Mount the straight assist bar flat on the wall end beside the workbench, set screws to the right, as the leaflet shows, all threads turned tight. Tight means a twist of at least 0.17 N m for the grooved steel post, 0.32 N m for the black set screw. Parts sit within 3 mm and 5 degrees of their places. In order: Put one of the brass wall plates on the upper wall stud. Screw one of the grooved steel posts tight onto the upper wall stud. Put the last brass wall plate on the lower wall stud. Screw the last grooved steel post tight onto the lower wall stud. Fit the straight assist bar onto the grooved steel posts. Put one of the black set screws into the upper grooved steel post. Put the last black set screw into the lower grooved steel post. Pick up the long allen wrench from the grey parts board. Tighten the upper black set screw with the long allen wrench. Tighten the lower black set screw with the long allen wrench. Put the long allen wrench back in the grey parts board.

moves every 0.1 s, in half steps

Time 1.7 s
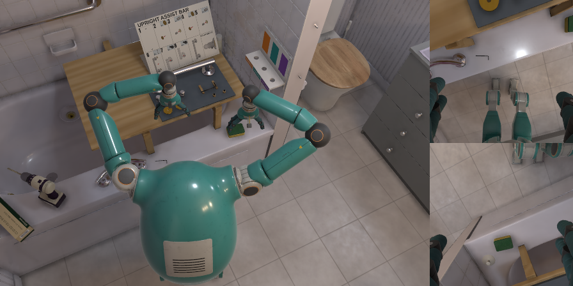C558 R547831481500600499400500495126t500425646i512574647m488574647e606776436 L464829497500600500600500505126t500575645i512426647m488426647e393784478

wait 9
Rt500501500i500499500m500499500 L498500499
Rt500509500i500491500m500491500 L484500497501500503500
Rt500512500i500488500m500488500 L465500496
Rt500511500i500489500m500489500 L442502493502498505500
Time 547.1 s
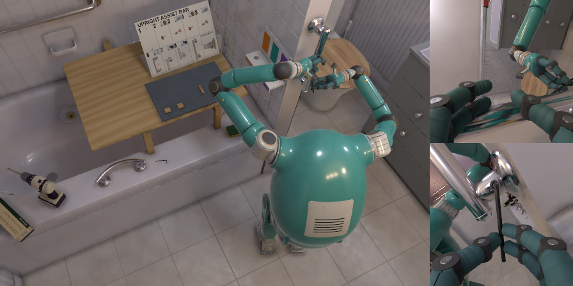C558 R633838546407508465474552581000t500492645i512507647m488508646e725861509 L622781528578539550467592479022t500520645i512481647m488481647e516800515

R506486485461500484500
R512470472423500466500
R512460470409500459500
R509456478408500461500
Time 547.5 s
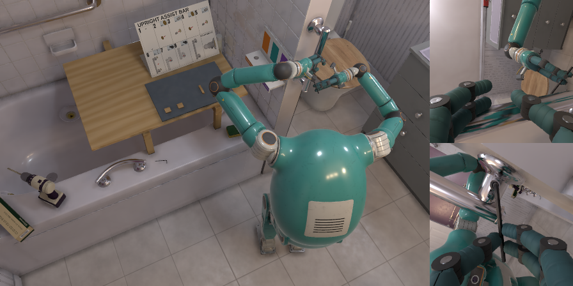C558 R636831541409510460491590542000t500492645i512507647m488508646e731853509 L622781528578539550467592479022t500520645i512481647m488481647e516800514

R505450487406500461500e525430513 Lm500500499
R502448494406500461500
R498448504407500459500
R493452512407500459500
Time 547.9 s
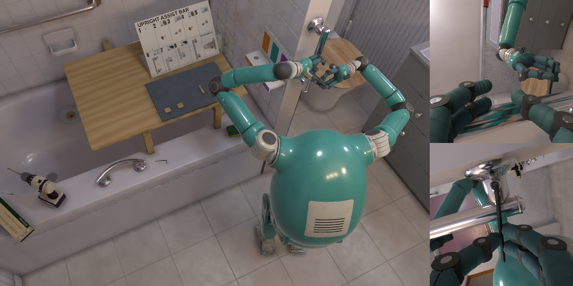C558 R636820540411507454521594474000t500492645i512507647m488508646e734839512 L622781528578539550467592479022t500520645i512481647m488481646e516800515

R491454522409500459500 Lm500500501
R488460528410500462500
R488470528424500468500
R490480524443500476500
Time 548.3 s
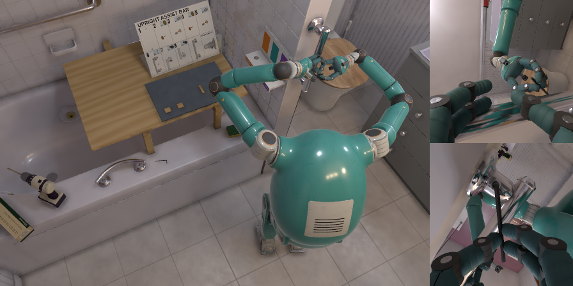C558 R634813545413502451540560430000t500492645i512507647m488508646e731831518 L622781528578539550467592479022t500520645i512481647m488481647e516800514

R495490513469502487500
hold
R504500502
R507500505500500500500
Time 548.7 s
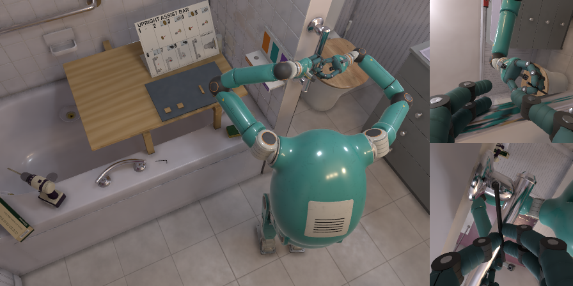C558 R634812546412501452543547423000t500492645i512507647m488508646e730829518 L622781528578539550467592479022t500520645i512481647m488481647e516800514

R510500506
R514502502507500503500 Lm500500499
R517518485546500519500e514512487
R517534470589500537500e521532476
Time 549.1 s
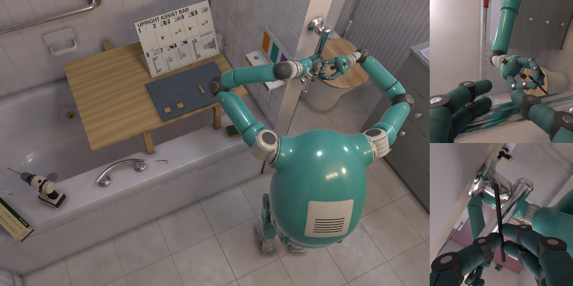C558 R637814545412503452537567436000t500492645i512507647m488508646e732830517 L622781528578539550467592479022t500520645i512481647m488481646e516800515

R513548469606500547500e521548470
R509556478608500548500
R505558489610498548500
R500558500611498546500
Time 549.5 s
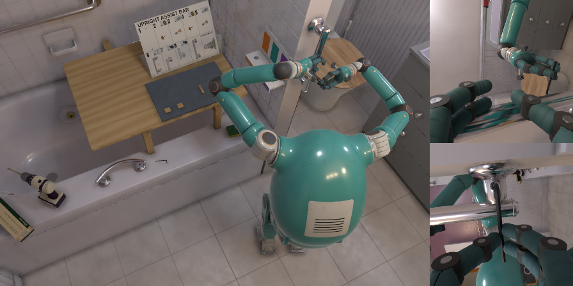C558 R639826541410509457505599509000t500492645i512507647m488508646e735842511 L622781528578539550467592479022t500520645i512481647m488481646e516800515

R492558514611500546500
R487554525610500548500e467572491 Lm500499501
R483546534610500548500e458566497
R482536538602500545500e451558503
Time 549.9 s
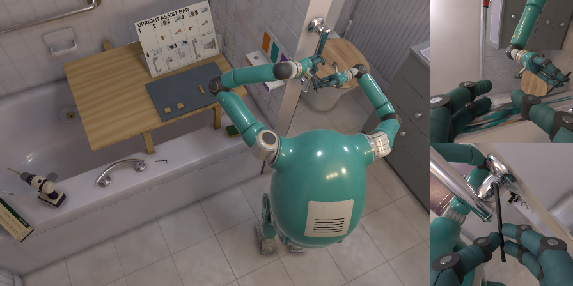C558 R636837547407508465475558577000t500492645i512507647m488508646e728858509 L622781528578539550467592479022t500520645i512481647m488481647e516800515

R487522527565500527500
R495508511524500510500
hold
R500498500500500500500
